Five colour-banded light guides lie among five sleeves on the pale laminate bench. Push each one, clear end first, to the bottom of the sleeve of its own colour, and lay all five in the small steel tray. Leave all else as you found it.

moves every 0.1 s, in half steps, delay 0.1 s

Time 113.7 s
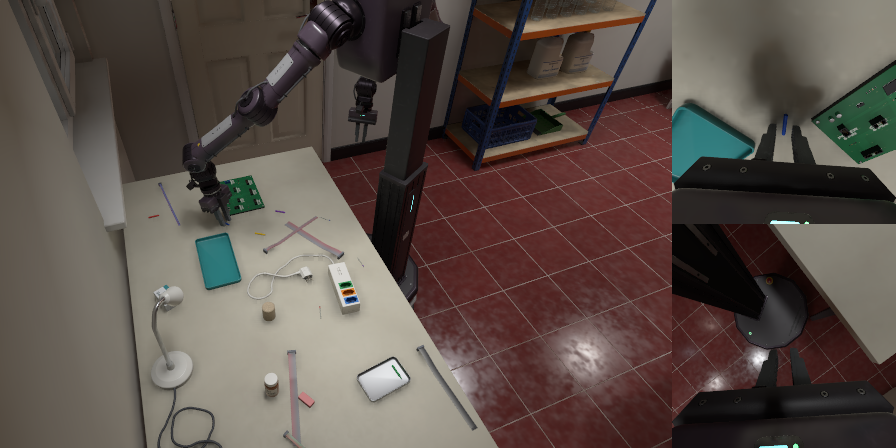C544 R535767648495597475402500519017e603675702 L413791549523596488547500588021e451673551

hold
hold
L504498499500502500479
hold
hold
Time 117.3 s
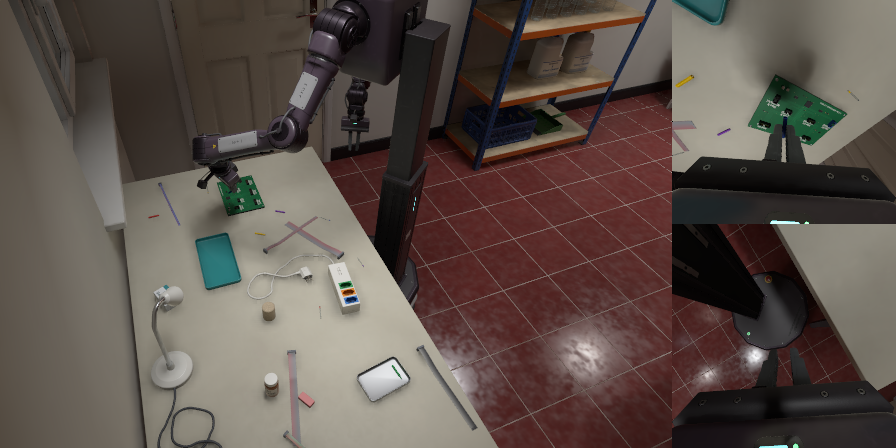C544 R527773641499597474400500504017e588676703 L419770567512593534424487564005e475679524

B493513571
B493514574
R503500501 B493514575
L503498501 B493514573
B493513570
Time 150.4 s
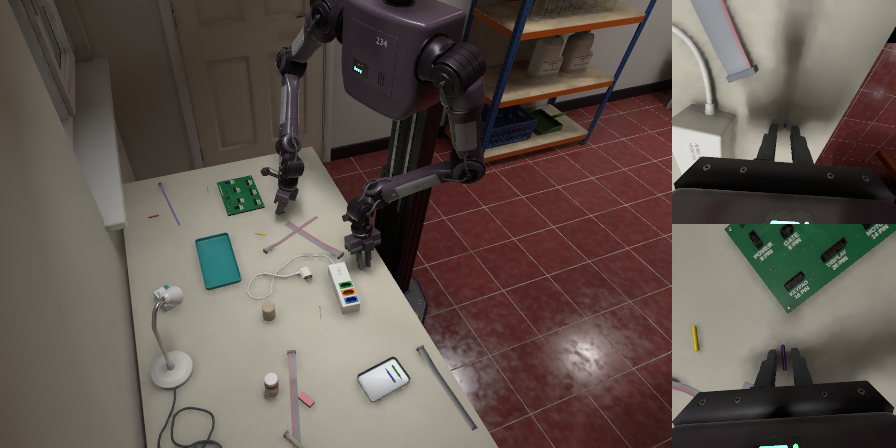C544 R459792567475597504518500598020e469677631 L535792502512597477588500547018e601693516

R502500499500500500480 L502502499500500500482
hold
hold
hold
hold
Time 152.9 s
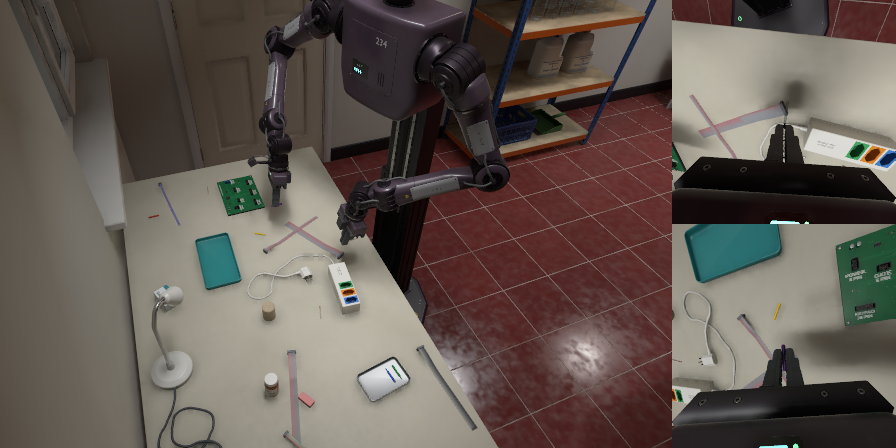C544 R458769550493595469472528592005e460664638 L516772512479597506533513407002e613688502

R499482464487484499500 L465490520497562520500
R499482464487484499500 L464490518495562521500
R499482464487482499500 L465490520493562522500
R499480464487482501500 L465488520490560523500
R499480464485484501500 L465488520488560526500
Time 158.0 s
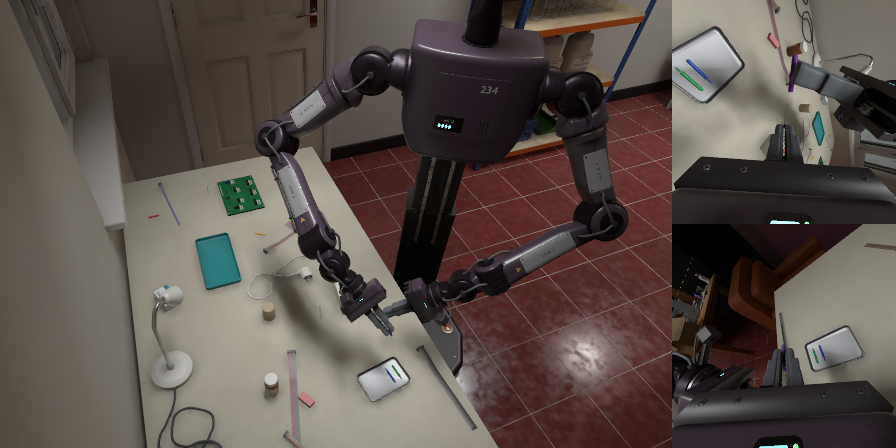C544 R547748411566560455426560471005e470669502 L545755430418557499445420525002e667682453

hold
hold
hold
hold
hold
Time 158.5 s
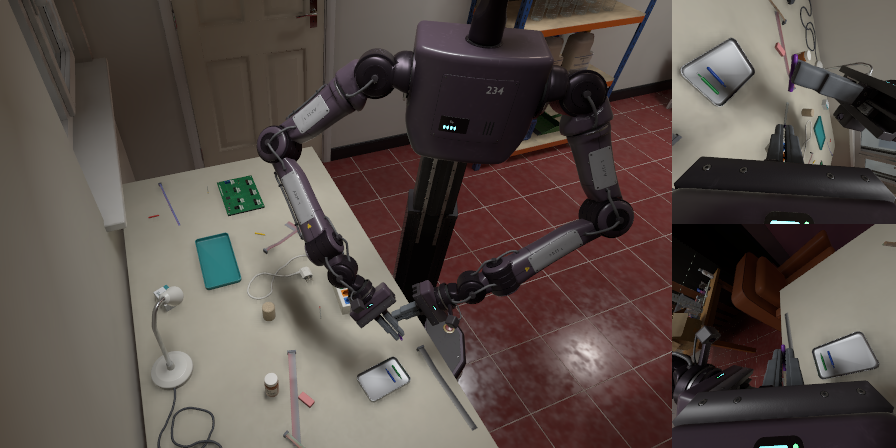C544 R550748409568560457427560468005e472669497 L548755428418557496444421523002e670682454

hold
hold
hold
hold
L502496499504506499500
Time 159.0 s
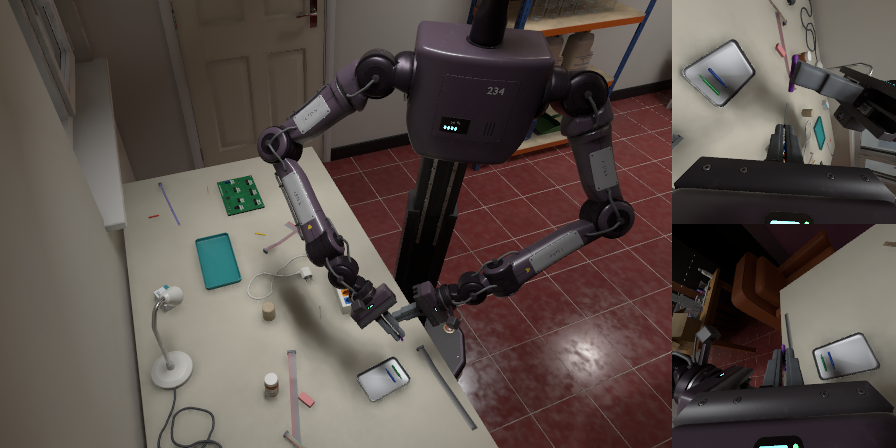C544 R551748408568560457427560468005e472669497 L549755428418557496444420523002e670682454

L503494497509512496500
L503494497511516496500
L504496499509514496500
L502496499506508498500
L501496502502504499500
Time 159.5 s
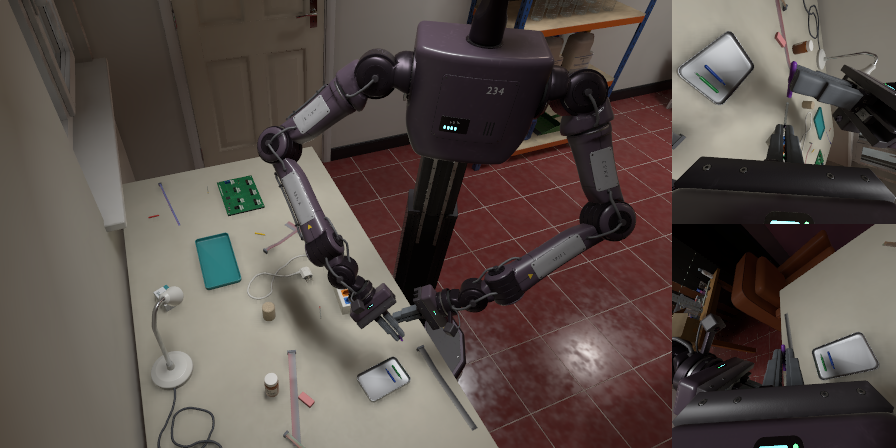C544 R551748408568560457427560468005e472669497 L549755427420559508444420523002e667679449

hold
hold
hold
hold
L503498497
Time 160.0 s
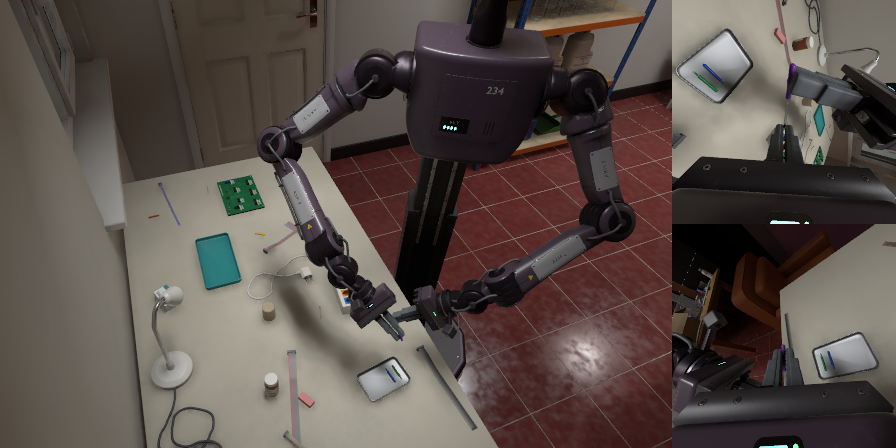C544 R551748409568560457427560468005e472669497 L549754427420559510444420523002e666679448

L502496493500498500500
L502496493
L502496495
L503496497
L503496497
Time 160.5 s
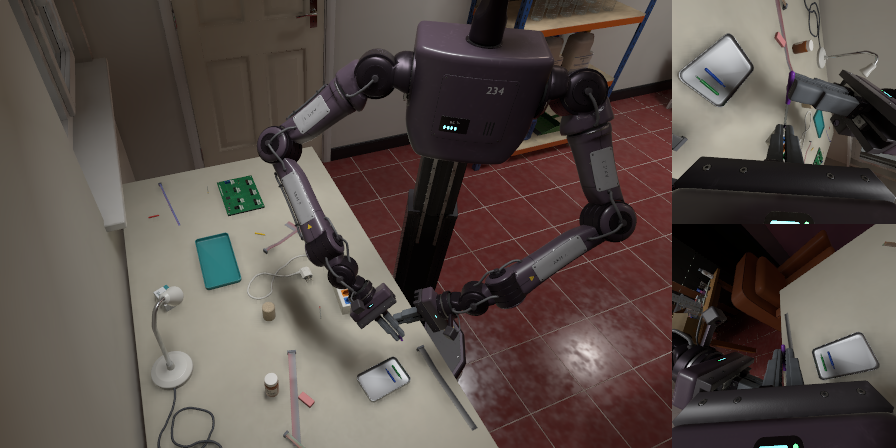C544 R551748409568560457427560468005e472669497 L549754425420559510444420523002e666679447

hold
hold
hold
L502496495
L504494488
L503492486
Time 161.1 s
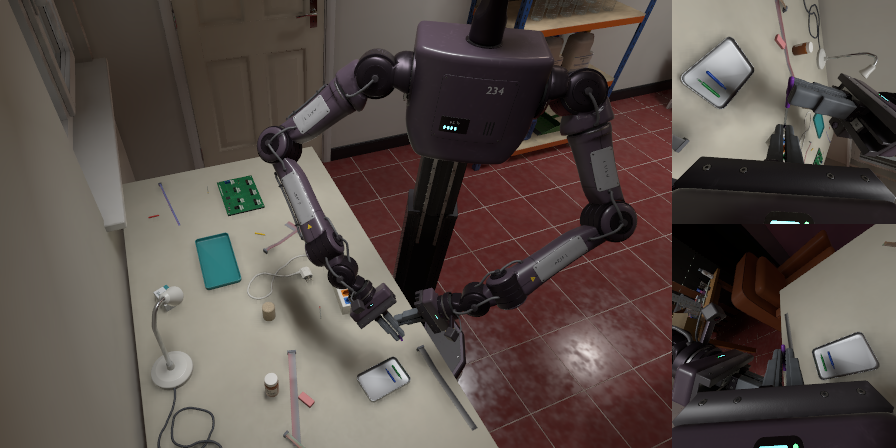C544 R551748409568560457427560468005e472669497 L549753423420559509444420523002e666678447

L503492486
L503492486
L503492486
L503494486
L504494488
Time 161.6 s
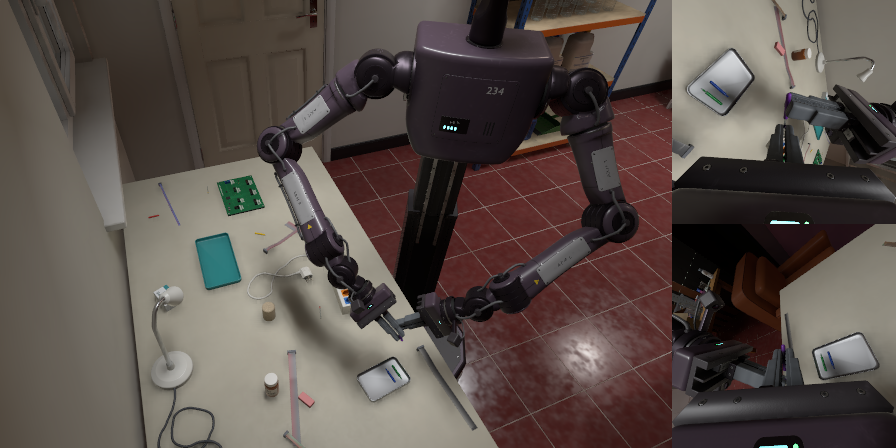C544 R551748409568560457427560468005e472669497 L550751419420559510444420523002e666677445

L503494490
L503494492
L503496492
L502496495
hold
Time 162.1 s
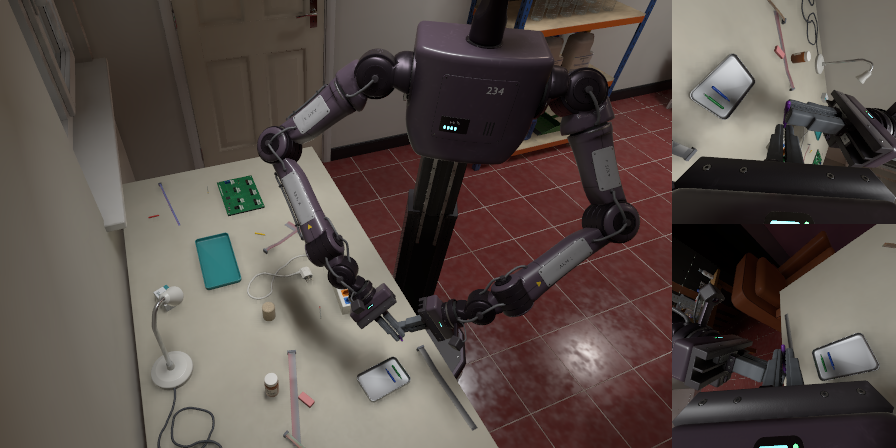C544 R551748408568560457427560468005e472669497 L550750417420559510444420523002e665676444

hold
L503498501
R502500506 L501500504498500501513
hold
hold
hold
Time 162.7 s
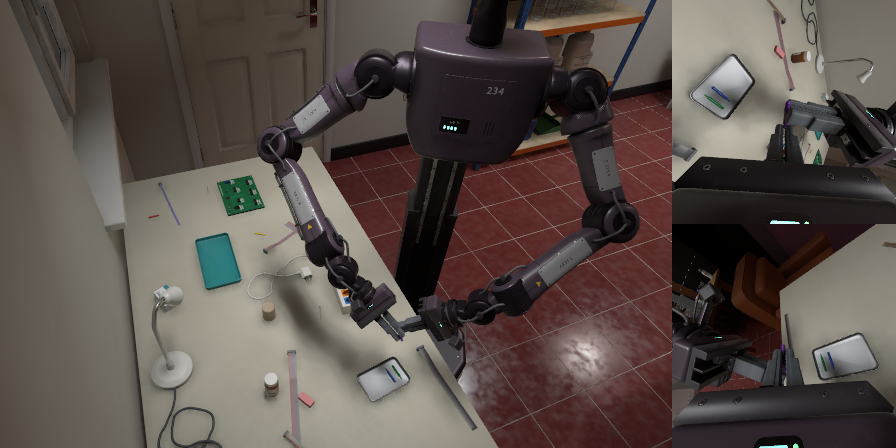C544 R551748408568560457427560468005e472669497 L550751417420559510444420524002e665676444

hold
hold
L504498505
L511496517
R501500502 L520496529
R500508500499498509500 L521496533499500498500
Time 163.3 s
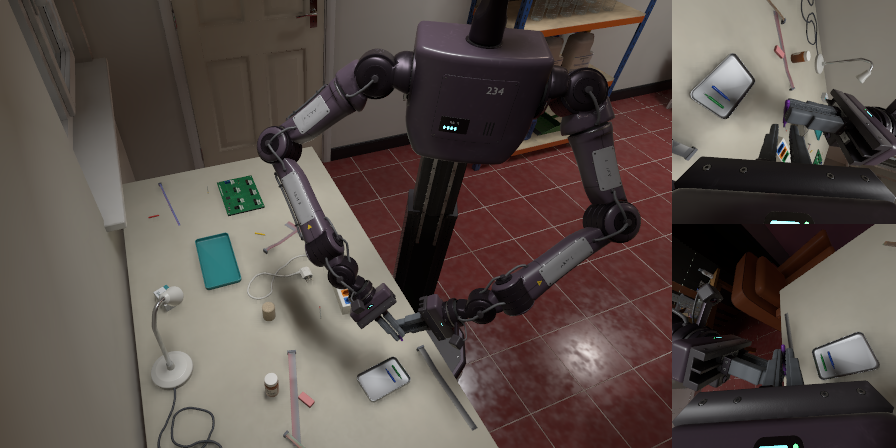C544 R551748409568560457427560468005e472669497 L551750418420559510444420524015e667676444

R499520498501496519500 L521496533496500495505
R497530493501494525500 L530488529486504486500
R496540491502494527500 L542476520478506476500
R495544491502494529500 L547462499477506472500
R495544491502492529500 L547458484476508471500
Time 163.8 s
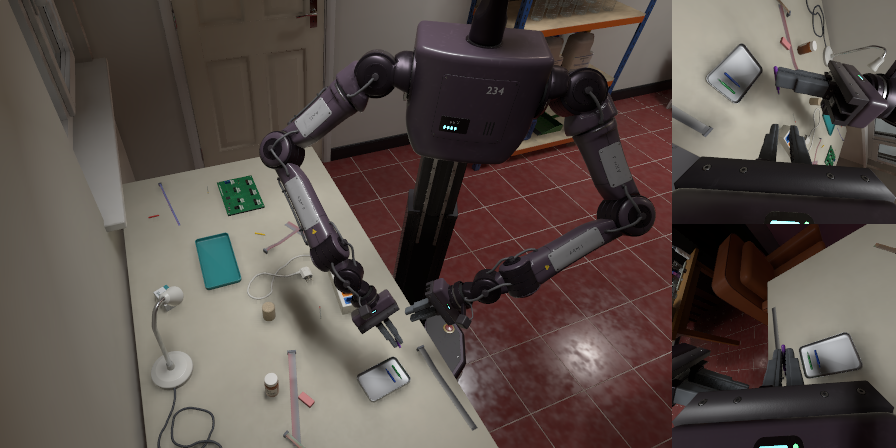C544 R550755407558571460419547465005e474671492 L559747426427568505437430532015e676673447

R495542491504492528500 L543454473476510471500
R495542491505492530500 L542454469478510470500
R493542492505490530500 L541454467480510469500
R493542492504490528500 L540454465482510468500
R493542492506490528500 L540454465481512467500
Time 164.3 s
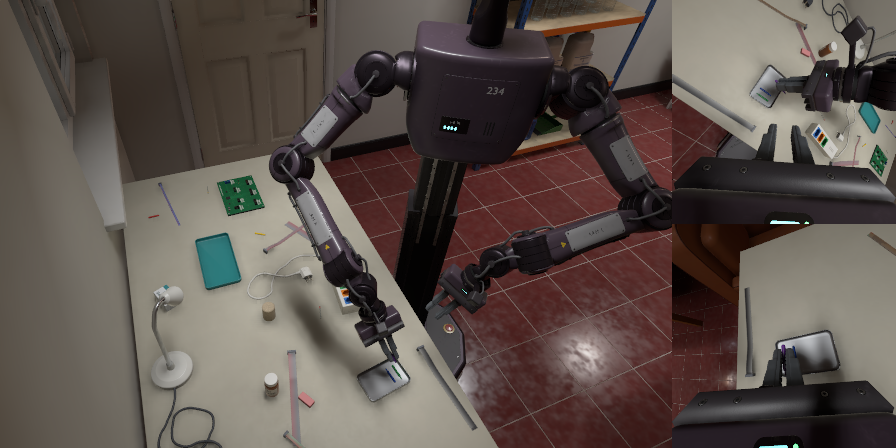C544 R548767404539586467412525459005e481675483 L571735418449586494424459550020e679663439

R493540494506490528500 L539454468483512466500
R493536494506492526500 L536456471486510469500
R494532496506492521500 L532460473487510473500e469458458
R494524496505492519500 L526468479489510476500e469448458
R495516498505494518500 L520476486492508479500e469454465
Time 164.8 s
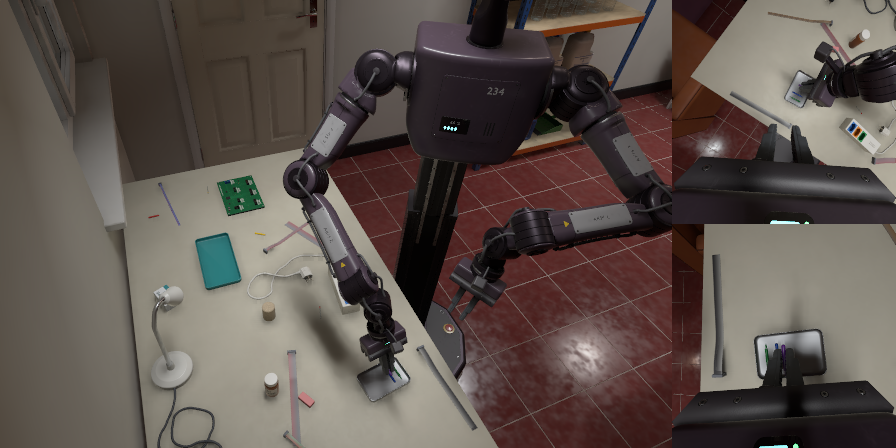C544 R546779402520595475412506452005e490678474 L581723409474595483423490563020e673653429

R498508501 L512486493495504487500e480474480
hold
R501498502500500500500
hold
hold
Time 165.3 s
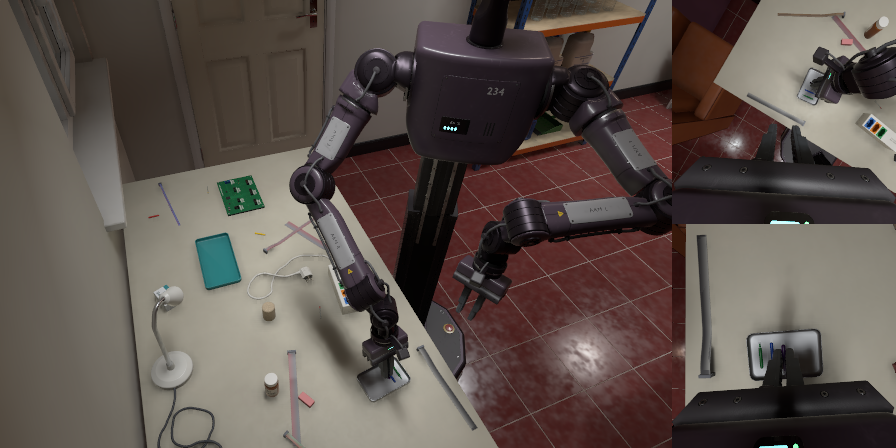C544 R546781401513597477414500450005e494678470 L584720407483596480425500566020e669647424

hold
L499500503
hold
hold
hold
R499506503
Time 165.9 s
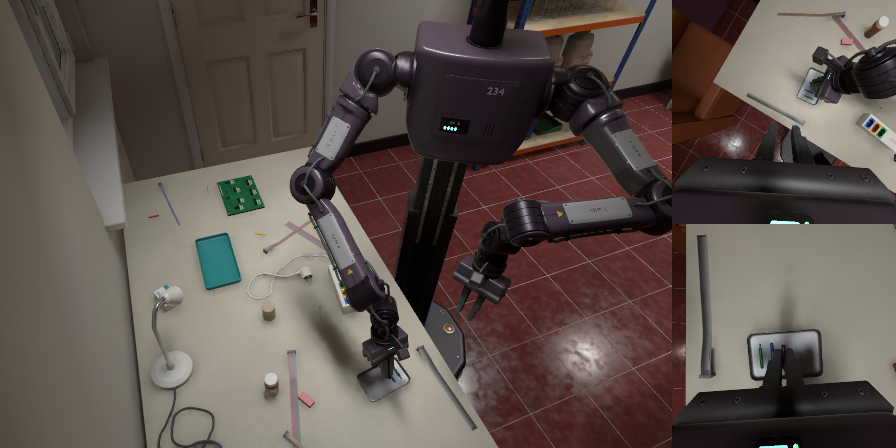C544 R546781401513597477414500450005e494678470 L584720407483597480425500566020e669647424

R500516504
R501526504
R503532503
R501528504
R501518504
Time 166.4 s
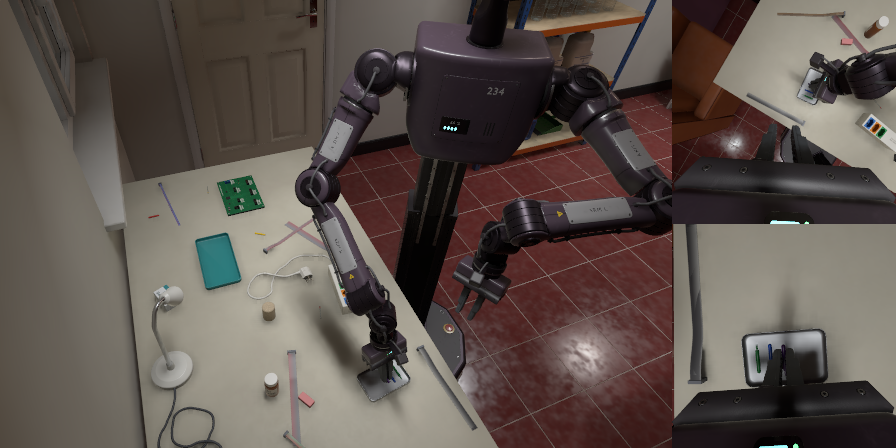C544 R546788401513597478414500450005e497680470 L584720407483597480425500566020e669647424

R501512502
R499510503500500500510
R501504502500500500507
hold
hold
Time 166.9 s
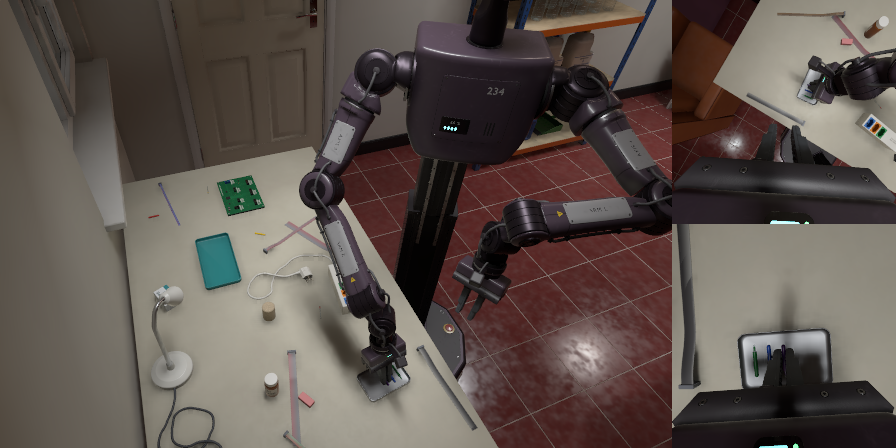C544 R546791401513597478414500449005e500681469 L584720407483597480425500566020e669647424

hold
hold
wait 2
R499476503 L491500505500502500500
R497452503500498500500e471482498 L483502506500506500500e481490488
R481434507501492502500 L474506510500508500500e472478483
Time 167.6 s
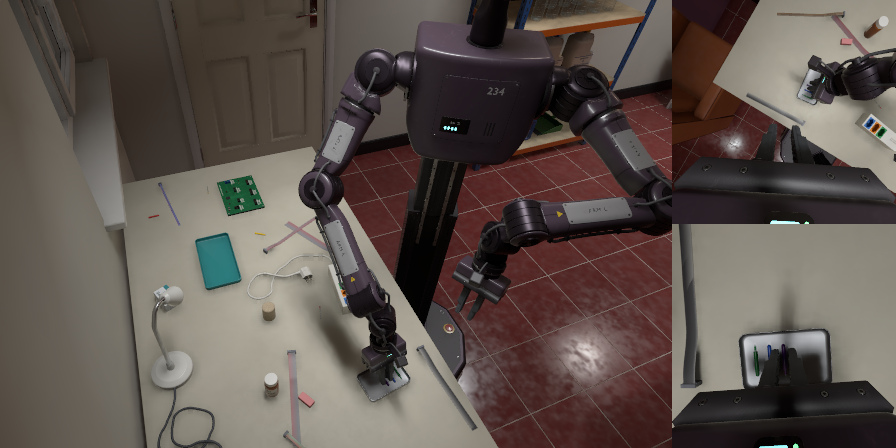C544 R546789401513597477414500450012e498680470 L583720407483597480425500566020e668647424

R463422510501490502506 L466508511500508500500e465480481
R441424514501488502500 L462508512500508500500
R427436517503488501500 L463506514500508500500
R419444518503488501500 L466508513500508500500
R418450521503488501500 L466508511500510500500
